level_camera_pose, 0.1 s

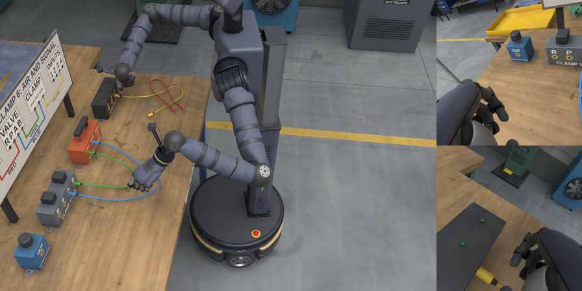R -460 1287 1621, -21 98 1, 6 0 100, 15, tips 17 26 106, 17 68 108, 6 44 72, -10 40 62, -21 39 57. L -258 1149 938, -16 97 18, 77 1 64, 14, tips 17 -26 106, 17 -68 108, 6 -44 74, -10 -40 66, -22 -39 59. Base. Camera 1366, 0 72 70, 100 0 0
R385822655479598501506500600015t500500500i500500500m500500500r500500500l500500500 L436787484484597518577501564014t500500500i500500500m500500500r500500500l500500500 B500500500

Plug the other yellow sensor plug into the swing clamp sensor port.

R397816651479598497487500599015i501500500m500500502r500500501l500500503 L436787484484597518577501564015t499500500i500499500
